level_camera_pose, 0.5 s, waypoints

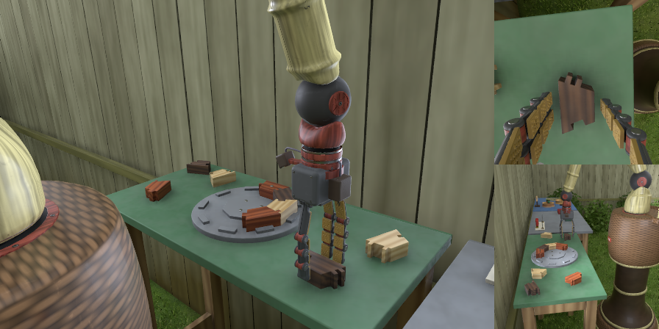R 105 379 571, -1 100 0, -74 -1 -67, 68. Base. Camera 416, -2 33 94, 100 5 0
R526595393499600500426499433068 B500500500

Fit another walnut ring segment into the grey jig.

R526596393500600500426500433042
